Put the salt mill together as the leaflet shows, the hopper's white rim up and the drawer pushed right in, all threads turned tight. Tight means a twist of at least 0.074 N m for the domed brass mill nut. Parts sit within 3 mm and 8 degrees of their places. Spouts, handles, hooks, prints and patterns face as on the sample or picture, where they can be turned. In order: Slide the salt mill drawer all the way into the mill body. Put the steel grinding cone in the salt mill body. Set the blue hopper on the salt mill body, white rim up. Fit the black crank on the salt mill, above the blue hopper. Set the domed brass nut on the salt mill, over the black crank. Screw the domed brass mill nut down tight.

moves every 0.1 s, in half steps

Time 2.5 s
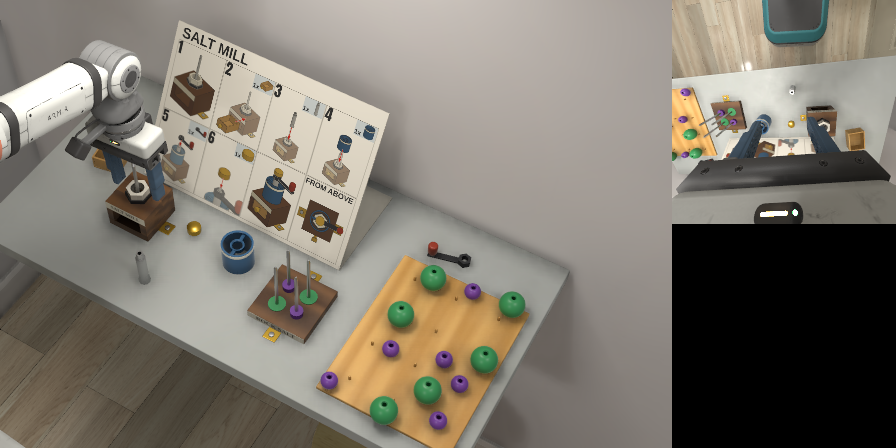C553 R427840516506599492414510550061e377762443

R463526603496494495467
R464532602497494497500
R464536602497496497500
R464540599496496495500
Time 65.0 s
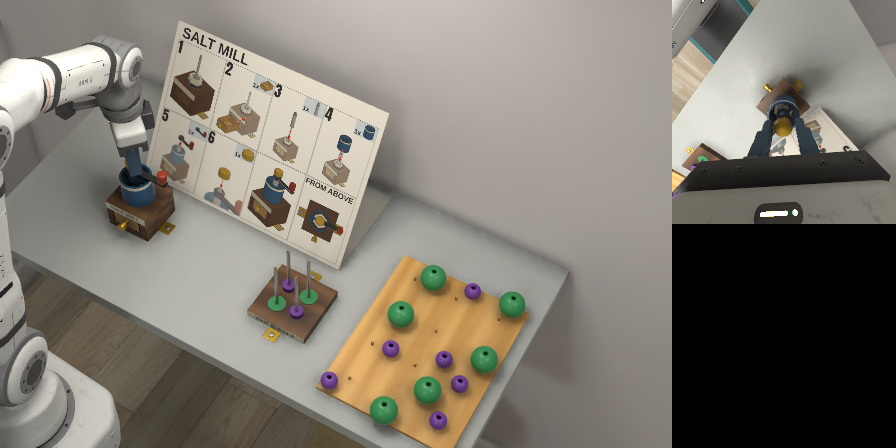C553 R419862544499600499466500594032e390760468

R500498500500384500500
R500500500500382500500
R500500500500382500500
R500500500500384500500
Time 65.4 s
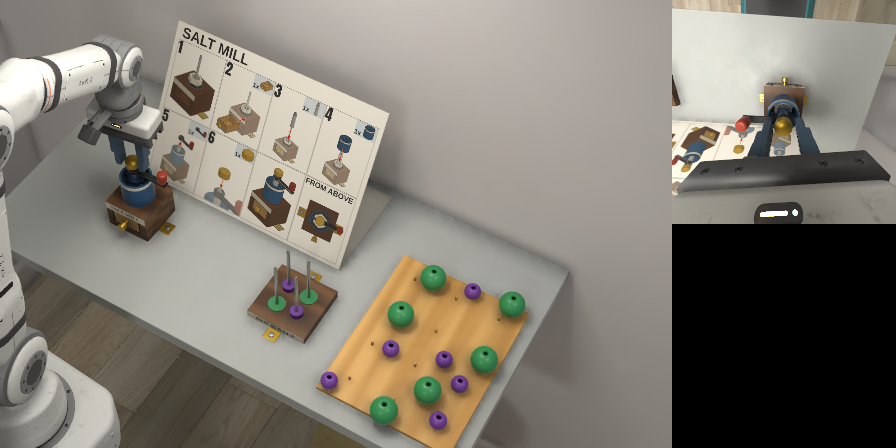C553 R419862544499600499404499527032e390760468

R500500500500384500500
R500500500500384500500
R500500500500384500500
R500498500500384500500
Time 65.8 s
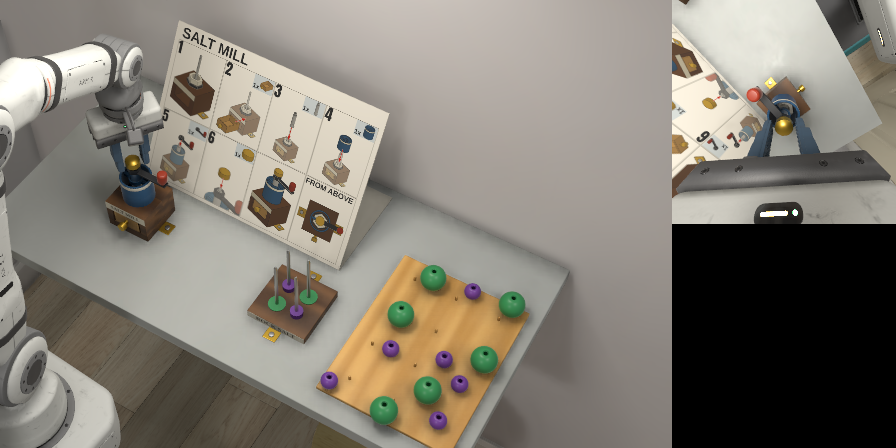C553 R419862544499600499415499447032e390760468

R500498500500384500500
R500500500502384499500
R499500498503384500500
R499500498500384500500
